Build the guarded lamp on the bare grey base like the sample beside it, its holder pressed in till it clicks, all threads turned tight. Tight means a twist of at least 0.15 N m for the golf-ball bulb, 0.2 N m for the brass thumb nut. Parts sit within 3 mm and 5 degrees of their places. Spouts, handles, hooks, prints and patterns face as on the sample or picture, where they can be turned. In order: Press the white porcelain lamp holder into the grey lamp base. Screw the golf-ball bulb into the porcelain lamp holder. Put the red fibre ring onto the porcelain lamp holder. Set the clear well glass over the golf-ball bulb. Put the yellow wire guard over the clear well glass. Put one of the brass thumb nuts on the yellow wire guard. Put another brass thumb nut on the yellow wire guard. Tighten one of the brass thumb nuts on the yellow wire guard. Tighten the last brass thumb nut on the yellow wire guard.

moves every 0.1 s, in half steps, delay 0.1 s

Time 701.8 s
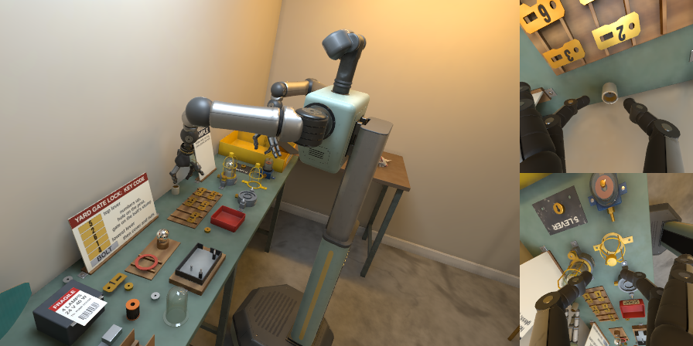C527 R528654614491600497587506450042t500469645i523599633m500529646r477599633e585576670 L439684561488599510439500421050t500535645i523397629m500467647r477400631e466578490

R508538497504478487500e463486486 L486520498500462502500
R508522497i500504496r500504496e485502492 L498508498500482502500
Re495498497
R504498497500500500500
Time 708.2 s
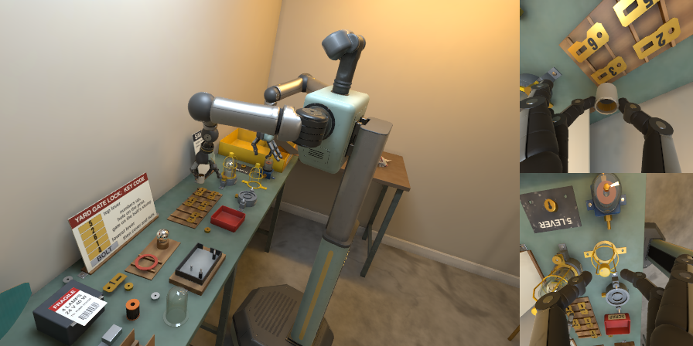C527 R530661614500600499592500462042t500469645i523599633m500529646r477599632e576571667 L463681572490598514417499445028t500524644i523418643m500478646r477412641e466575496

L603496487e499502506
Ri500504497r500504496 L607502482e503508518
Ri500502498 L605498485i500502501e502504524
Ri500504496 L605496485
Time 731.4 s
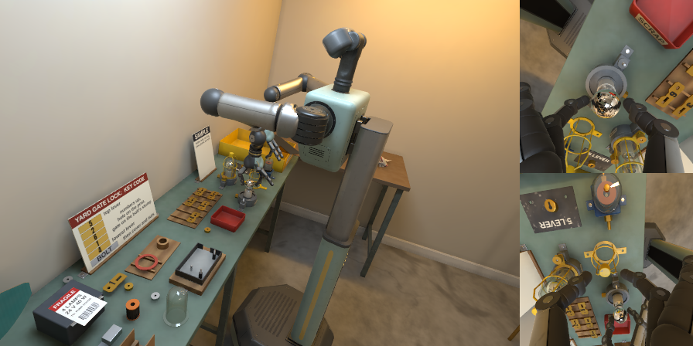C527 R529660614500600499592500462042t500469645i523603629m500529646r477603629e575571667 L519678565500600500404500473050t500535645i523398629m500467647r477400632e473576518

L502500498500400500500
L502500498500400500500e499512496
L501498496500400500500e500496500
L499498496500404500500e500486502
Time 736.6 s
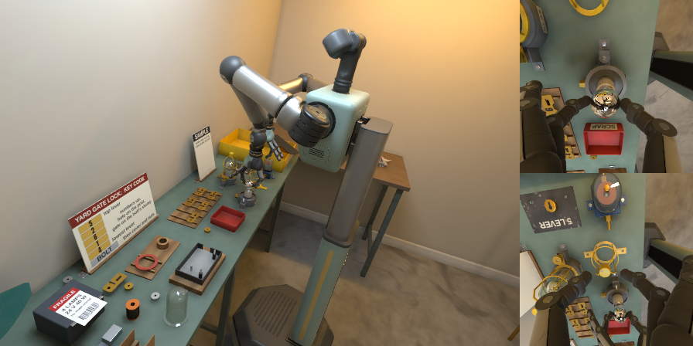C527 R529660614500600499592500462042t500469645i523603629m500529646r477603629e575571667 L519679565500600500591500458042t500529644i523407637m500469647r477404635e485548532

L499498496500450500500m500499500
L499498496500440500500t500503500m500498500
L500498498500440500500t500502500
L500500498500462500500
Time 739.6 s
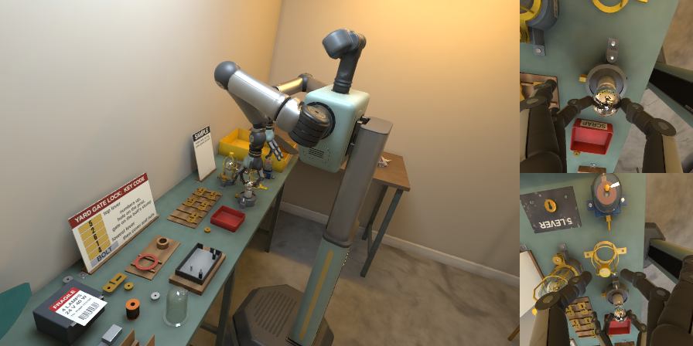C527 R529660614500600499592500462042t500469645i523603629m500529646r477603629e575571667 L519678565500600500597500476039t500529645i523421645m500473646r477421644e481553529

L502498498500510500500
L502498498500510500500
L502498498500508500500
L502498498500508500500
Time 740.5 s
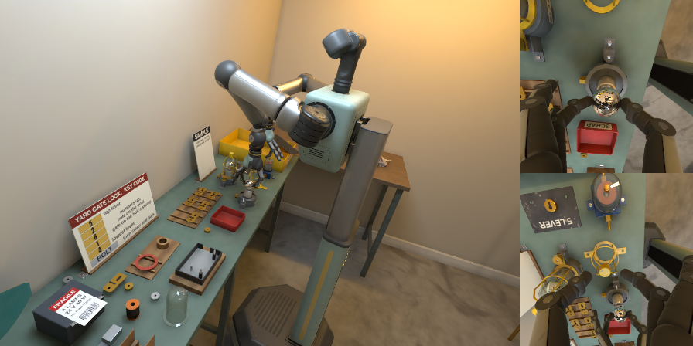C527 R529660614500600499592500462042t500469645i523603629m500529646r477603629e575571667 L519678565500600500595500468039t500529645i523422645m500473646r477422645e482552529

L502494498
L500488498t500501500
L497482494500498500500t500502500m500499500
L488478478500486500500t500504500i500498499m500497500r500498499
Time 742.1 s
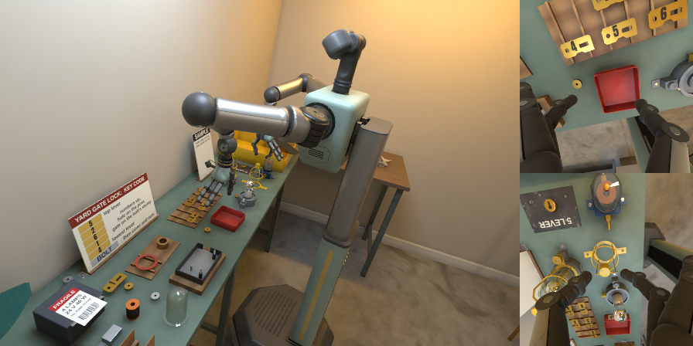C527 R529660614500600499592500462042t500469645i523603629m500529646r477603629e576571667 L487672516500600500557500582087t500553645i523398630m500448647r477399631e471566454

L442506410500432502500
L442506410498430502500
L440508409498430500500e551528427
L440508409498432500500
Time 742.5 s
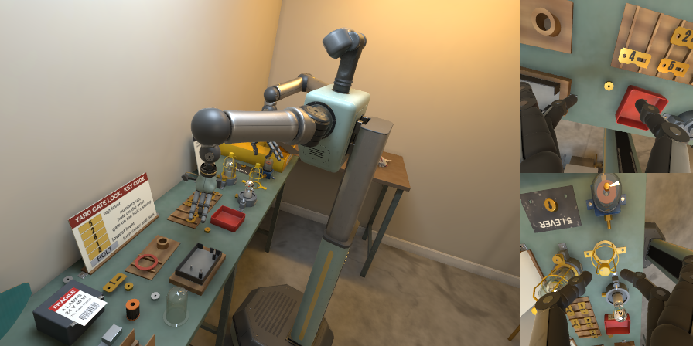C527 R529660614500600500592500462042t500469645i523603629m500529646r477603629e575571667 L473674496500600500507500600087t500553645i523398630m500448647r477400631e482569431

L442510408498432502500
L440510411498430502500
L442512410498430502500
L442514410498432502500
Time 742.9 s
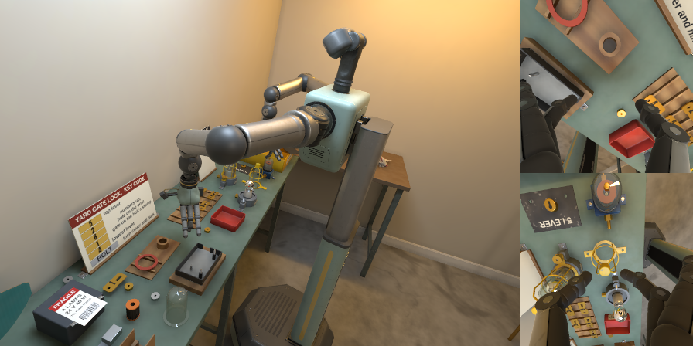C527 R529660614500600500592500462042t500469645i523603629m500529646r477603629e575571667 L460676476501600499456501590087t500554645i523398630m500448647r477399631e493573419

L442516410500432502500
L442520410500430500500
L445522414498434500500
L453526427498446502500
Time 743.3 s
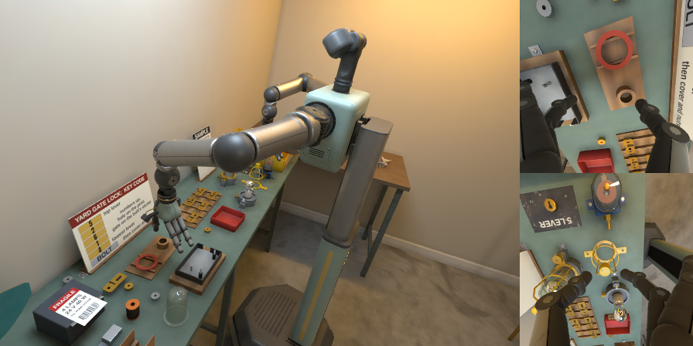C527 R529660614500600500592500462042t500469645i523603629m500529646r477603629e575571667 L447681456501600500416501554087t500554645i523398630m500448647r477399631e497575415

L462530441498462502500
L478528463498480502500
L489522482
L499512494
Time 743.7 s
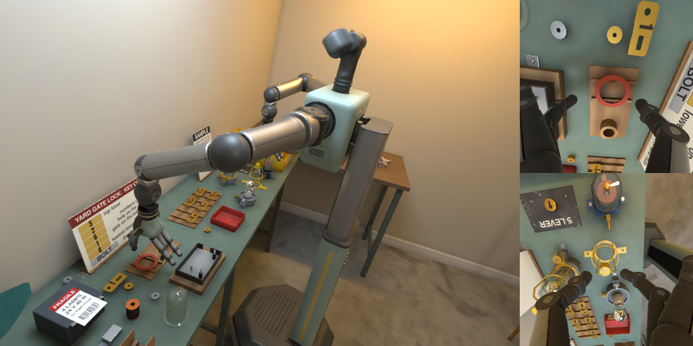C527 R529660614500600500592500462042t500469645i523603629m500529646r477603629e575571667 L438687443501600500404501526087t500554645i523398630m500448647r477399631e495576417

L502502500
hold
hold
hold
hold
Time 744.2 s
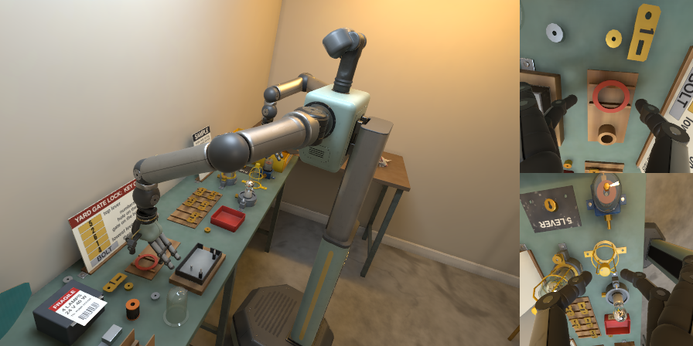C527 R529660614500600500592500462042t500469645i523603629m500529646r477603629e575571667 L437689442501600499403501526087t500554645i523398630m500448647r477399631e494577418

L505496505
hold
hold
hold
L501500508
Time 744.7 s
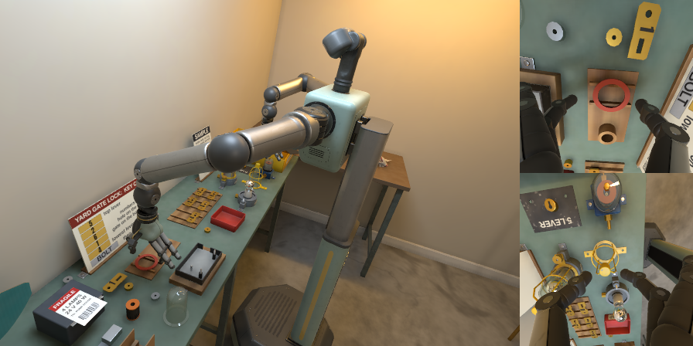C527 R529660614500600500592500462042t500469645i523603629m500529646r477603629e575571667 L437689442500600499404501526087t500554645i523398630m500448647r477399631e494577418

L500504514
L499506518
L499508516
L500514510
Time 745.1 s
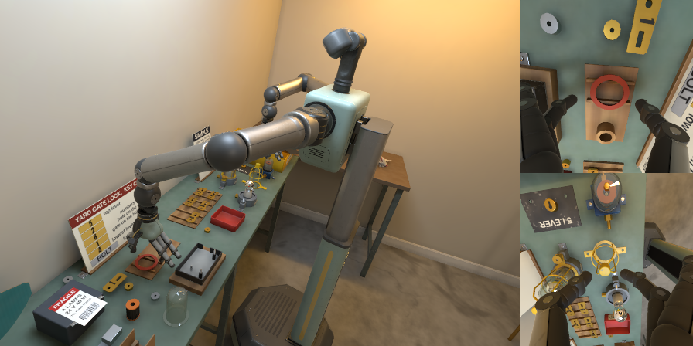C527 R529660614500600500592500462042t500469645i523603629m500529646r477603629e575571667 L437691445501600499404501526087t500554645i523398630m500448647r477399631e493577419

L500522502
L504526499
L504526499
L502520500
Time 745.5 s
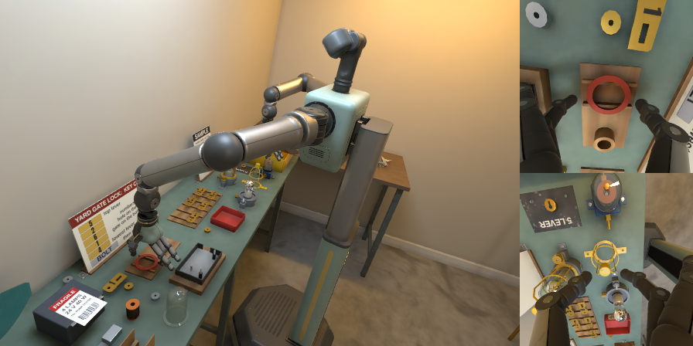C527 R529660614500600500592500462042t500469645i523603629m500529646r477603629e575571667 L437696446501600499403501526087t500554645i523398630m500448647r477399631e491578422

L500510502
L504504501
hold
hold
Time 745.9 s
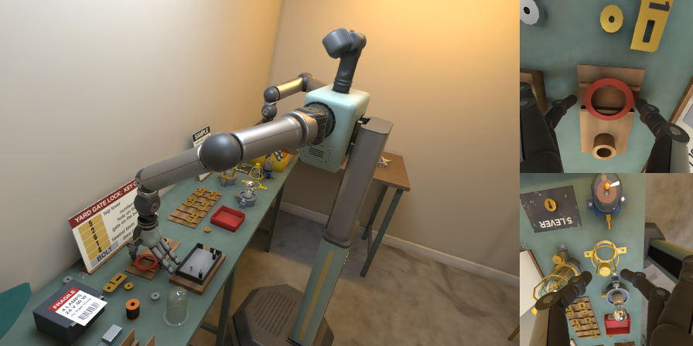C527 R529660614500600500592500462042t500469645i523603629m500529646r477603629e575571667 L437699446501600499403501526087t500554645i523398630m500448647r477399631e490580423

hold
Lt500496500m500503500r500498498
Lt500493500m500507500
Lt500490500m500510500
Lt500490500m500511500
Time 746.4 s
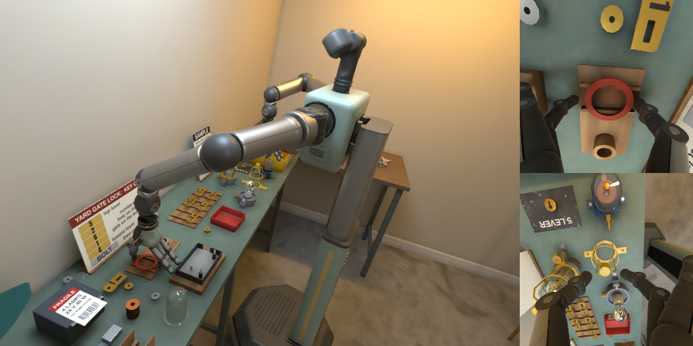C527 R529660614500600500592500462042t500469645i523603629m500529646r477603629e575571667 L437699446501600499403501526080t500550645i523398630m500452647r477400632e490580423

Lt500492500m500505500
Lt500505500m500501500
Lt500502500i500501501m500507500r500498499
Lt500499500i500505504m500512499r500502502
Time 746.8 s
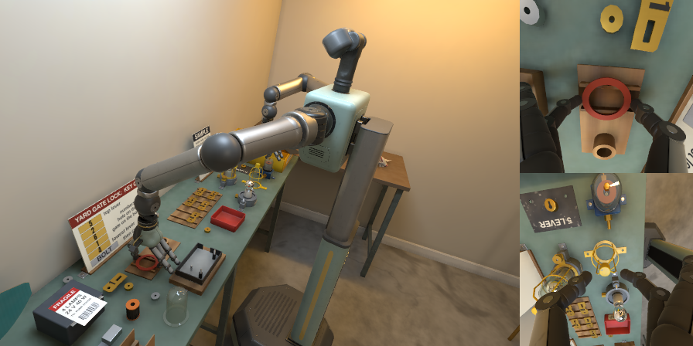C527 R529660614500600500592500462042t500469645i523603629m500529646r477603629e575571667 L437699446501600499403501526072t500547645i523398630m500457647r477400632e490580423

L502492502i500507506m500510499r500506505
L502486502t500492500i500507505m500510499
L505472503t500491499i500506505m500510499r500507505
L509454507500498500500i500507505r500506504
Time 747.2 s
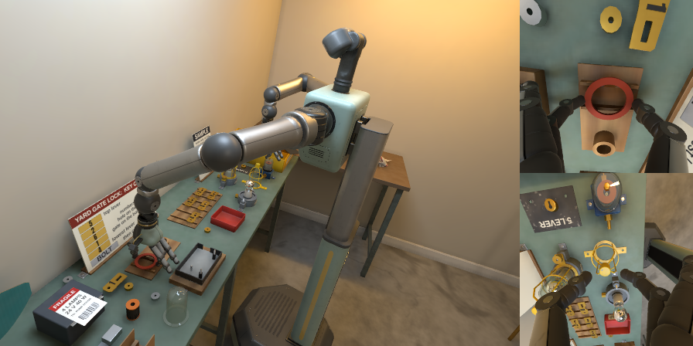C527 R529660614500600500592500462042t500469645i523603629m500529646r477603629e575571667 L437697446501600499403501526069t500548645i523405635m500461646r477405636e490579422

L518440523i500507504r500505503
L534436545i500505504r500506504
L547442565t500493500i500505503r500507504
L556458580i500506503
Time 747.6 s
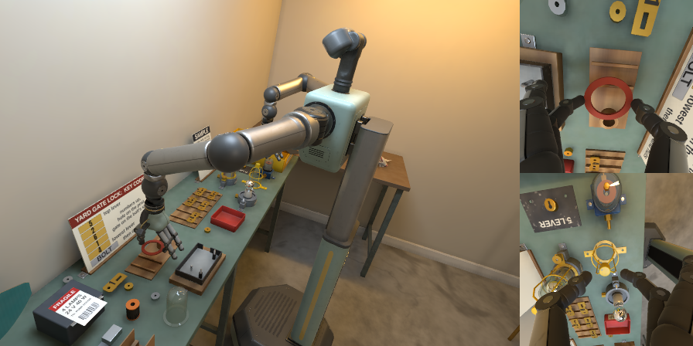C527 R529660613500600500592500462042t500469645i523603629m500529646r477603629e575571667 L441684453500600499403500525068t500547645i523411640m500461647r477412640e494576418

L561474585502500500500i500504502
L561482587i500503502r500503502
Re500500500 L563484587i500504502r500503502e474492525
L563486587e464490530
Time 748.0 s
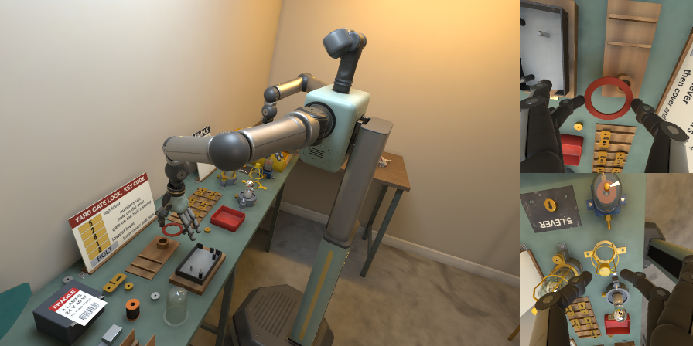C527 R529660614500600500592500462042t500469645i523603629m500529646r477603629e575571667 L454679471500600500403500526068t500547645i523416643m500461647r477417643e495576418

L563484589i500501500r500500499
L565484586i500501500r500499499
L565484588i500502500r500500499
L563486587i500503501r500503501
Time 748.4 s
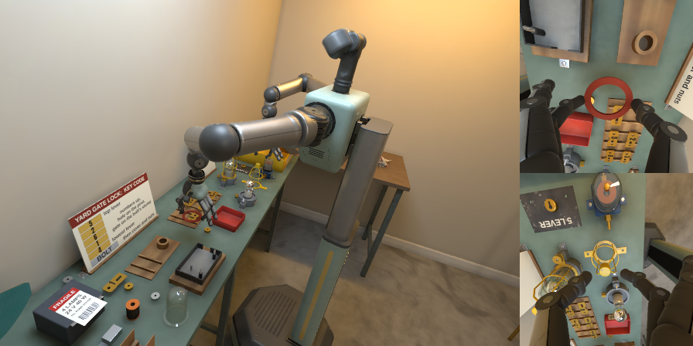C527 R529660614500600500592500462042t500469645i523603629m500529646r477603629e575571667 L468676490499600500403500526068t500547645i523420644m500461647r477418644e487574425

L563484587500498498500e447492574
L563484587
L563484587
Re500502500 L563486587e456494599
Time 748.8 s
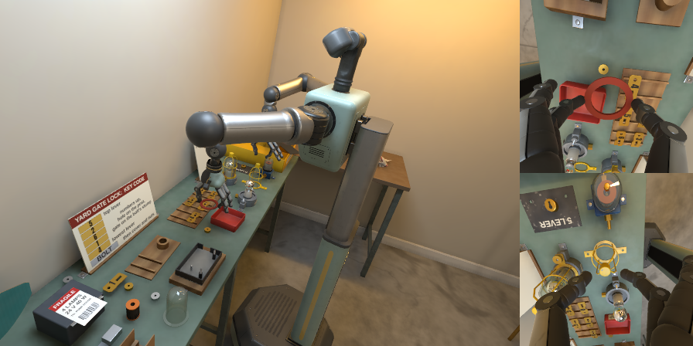C527 R529660614500600500592500462042t500469645i523603629m500529646r477603629e575571666 L481673509500600499403500525068t500547645i523422645m500461647r477421645e476573441

L563484587e459492608
L563484587e469482619
L565484586502500500500e476470624
L563484585e488478626
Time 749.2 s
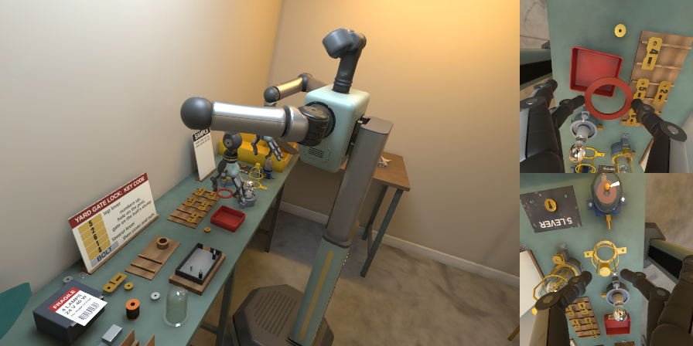C527 R529661614500600500592500462042t500469645i523603629m500529646r477603629e575571666 L494670528500600500403500525068t500547645i523422645m500461647r477421645e467571465

L563482587e499486626
L563486585e509476624
L563486585e518476621
L563488585e528488617
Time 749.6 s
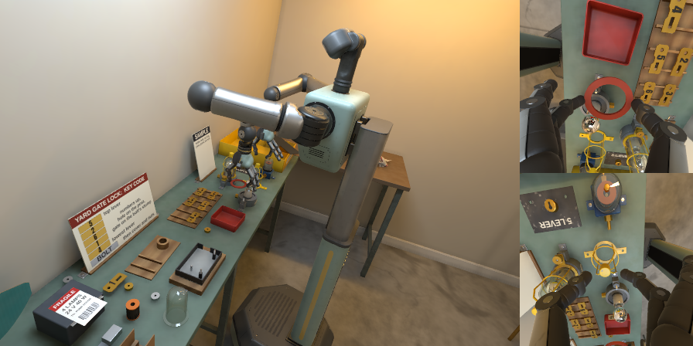C527 R529660614500600500592500462042t500469645i523603629m500529646r477603629e575571667 L507667547500600500403500525068t500547645i523422645m500461647r477421645e466565492

L557494576
L547502561
L531510541
L515516520
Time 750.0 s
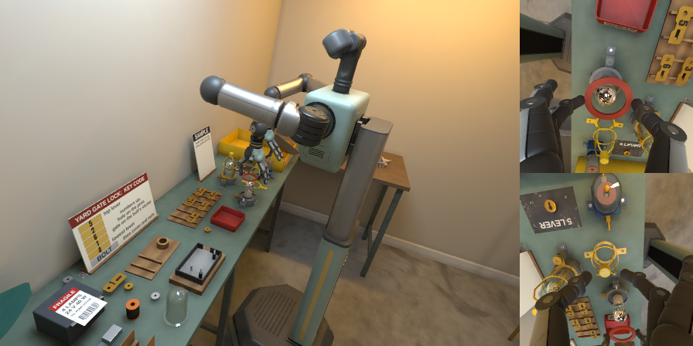C527 R530660614500600499592500462042t500469645i523603629m500529646r477603629e575571667 L519666563500600500403500525068t500547645i523422645m500461647r477421645e472565515

L507514505
hold
hold
hold
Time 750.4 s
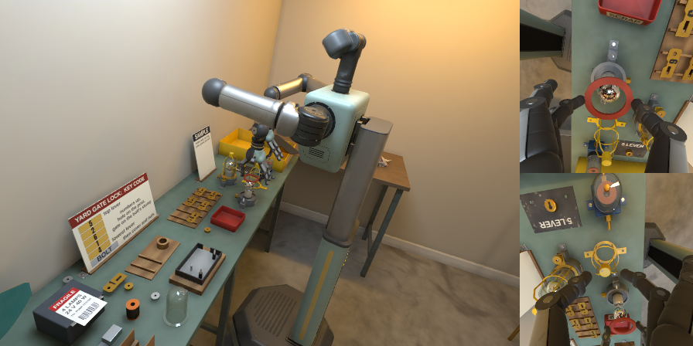C527 R529660614500600499592500462042t500469645i523603629m500529646r477603629e575571666 L520669565500600500403500525068t500547645i523422645m500461647r477421645e473567519

hold
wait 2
L499500494
hold
hold
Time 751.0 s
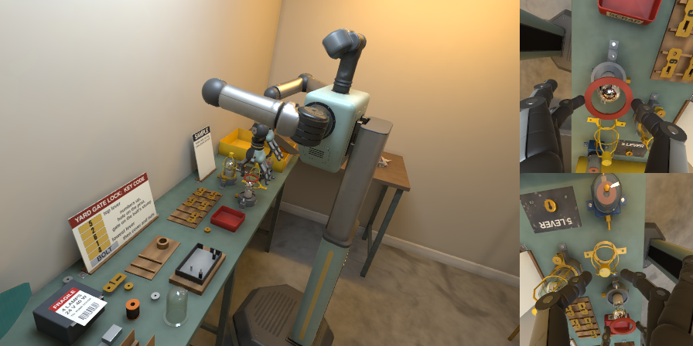C527 R529660614500600499592500462042t500469645i523603629m500529646r477603629e575571667 L520669565500600500403500525068t500547645i523422645m500461647r477421645e473567518

hold
L500502500
L498508502
L500516500
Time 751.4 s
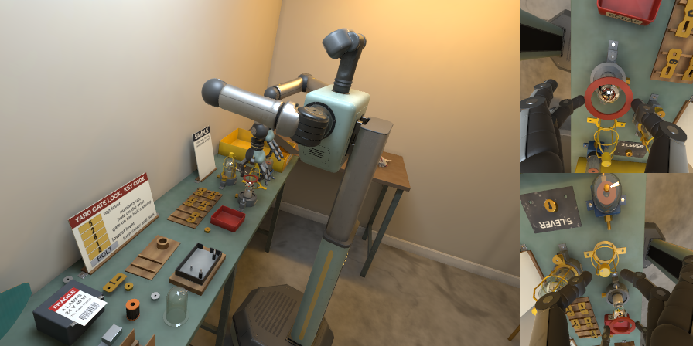C527 R529660614500600499592500462042t500469645i523603629m500529646r477603629e575571667 L520670565500600500403500525068t500547645i523422645m500461647r477421645e473567518

L502526498
L501538496
L499550496500500502500
L499554496
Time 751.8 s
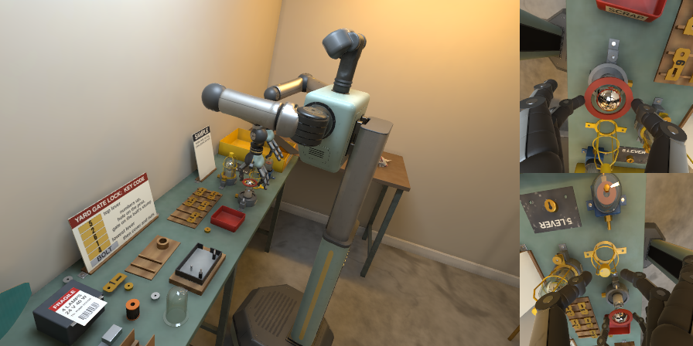C527 R529660614500600499592500462042t500469645i523603629m500529646r477603629e575571667 L520677565500600500403500525068t500547645i523422645m500461647r477421645e473572519

L500552498
L500546498e505530505
L501538496e505522505
L501528496
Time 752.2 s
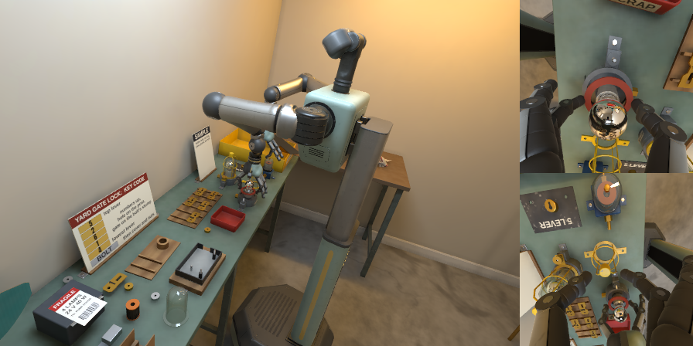C527 R529660614500600499592500462042t500469645i523603629m500529646r477603629e575571667 L519688566500600500403500525068t500547645i523422645m500461647r477421645e474580521

L502516498
L502506498
L502502498
hold
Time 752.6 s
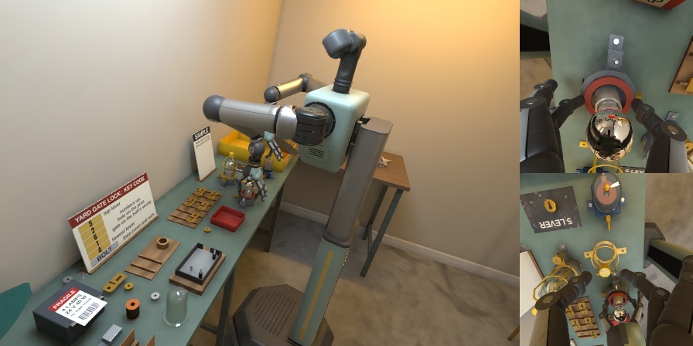C527 R529660614500600499592500462042t500469645i523603629m500529646r477603629e575571667 L519691565500600500403500525068t500547645i523422645m500461647r477421645e475582521

hold
L502498498
L502498500
hold
hold
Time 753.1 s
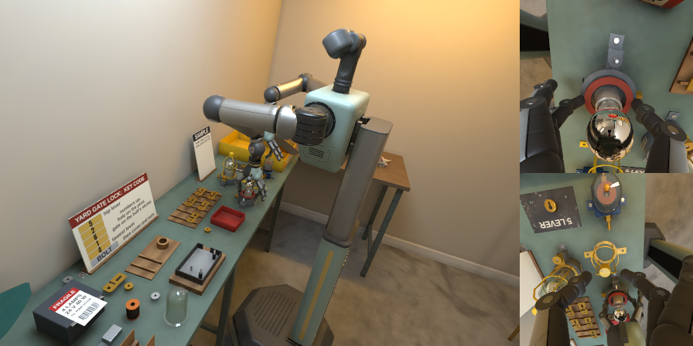C527 R529660614500600499592500462042t500469645i523603629m500529646r477603629e575571667 L520691566500600500403500525068t500547645i523422645m500461647r477421645e475582521

hold
Lt500496500m500505500
L502496498t500501500m500501500
Lm500499500
L502494498
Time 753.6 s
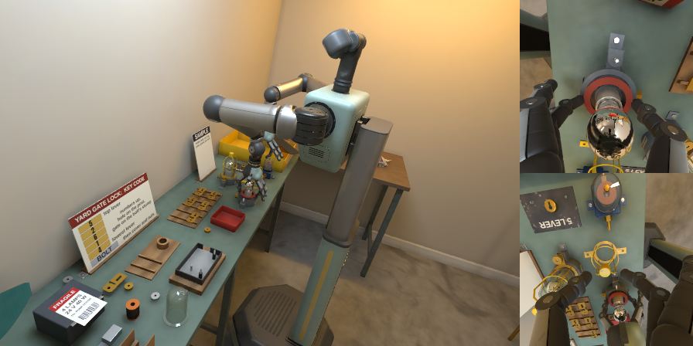C527 R529660614500600499592500462042t500469645i523603629m500529646r477603629e575571667 L520691566500600500403500525070t500548645i523422645m500459647r477421645e475582522

L501488496t500501500m500499500
L501482494t500502500
L496476478500498500500t500505500i500498499m500495500r500498499
L488472455500496500500t500508500i500488494m500489500r500488494
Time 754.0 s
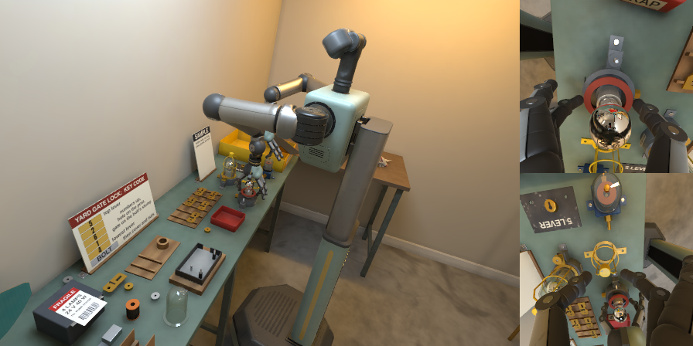C527 R529660614500600499592500462042t500469645i523603629m500529646r477603629e575571667 L520688565500600500403500525073t500549645i523422645m500458647r477421645e475581521

L480480426500494500500i500483491m500490500r500486492
L474490403500492500500t500503500i500484490r500486492
L472496391500492500500i500487491r500487491e469486402
L471498389500494500500t500498500i500491493r500490492
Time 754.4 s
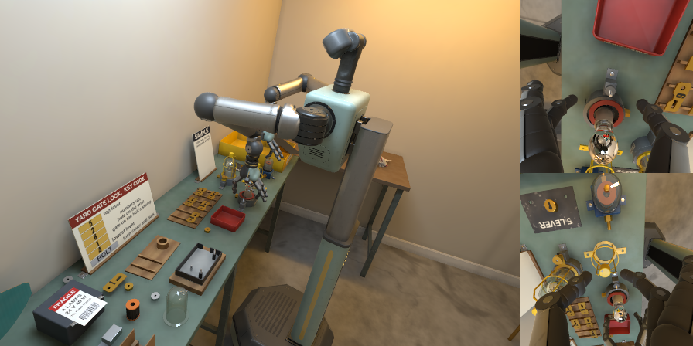C527 R529660614500600499592500462042t500469645i523603629m500529646r477603629e575571667 L515685548500600500402500520089t500555645i523406636m500448647r477406636e469578508

L472500391500494500500i500493495r500494494
L471500389500492500500r500496497
L472500393500492500500t500499500e506514351
L472500391500492500500i500498498e523522334
